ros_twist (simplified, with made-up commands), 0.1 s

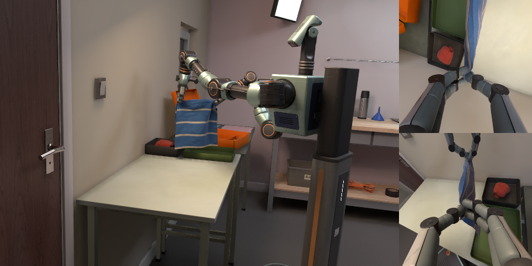R 572 -29 331, 42 70 -57, 77 -61 -19, 0, tips 0 -8 143, 12 2 146, -12 4 144. L 709 113 334, 18 0 -98, -71 69 -13, 0, tips 0 8 145, 12 -2 146, -12 -2 145. Base. Camera -675 1514 538, 65 -74 -19, -74 -67 5

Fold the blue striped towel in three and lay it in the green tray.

right_twist: {linear: {x: 0.000, y: 0.000, z: 0.000}, angular: {x: 0.00, y: 0.00, z: 0.00}}
right_gripper: {position: 0.000}
right_thumb: {thumb_x: 0.000, thumb_y: 0.000, thumb_z: 0.000}
right_index: {index_x: 0.000, index_y: 0.000, index_z: 0.000}
right_middle: {middle_x: 0.000, middle_y: 0.000, middle_z: 0.000}
left_twist: {linear: {x: 0.000, y: 0.000, z: 0.000}, angular: {x: 0.00, y: 0.00, z: 0.00}}
left_gripper: {position: 0.001}
left_thumb: {thumb_x: 0.000, thumb_y: 0.000, thumb_z: 0.000}
left_index: {index_x: 0.000, index_y: 0.000, index_z: 0.000}
left_middle: {middle_x: 0.000, middle_y: 0.000, middle_z: 0.000}
cmd_vel: {linear: {x: -0.036, y: 0.135}, angular: {z: -0.48}}
